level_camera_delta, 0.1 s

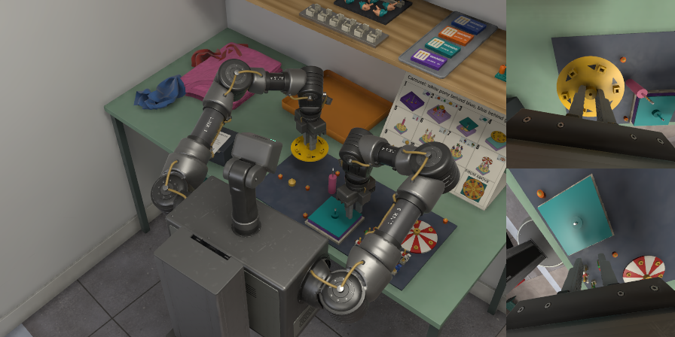R 232 1459 1244, 0 100 0, 81 0 58, 29. L 117 1439 1523, 1 100 0, 53 0 -85, 20. Base. Camera 1566, -3 71 70, 100 5 0

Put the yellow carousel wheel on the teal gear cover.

R534471469499562501500 L516472442500500501494 B500500500
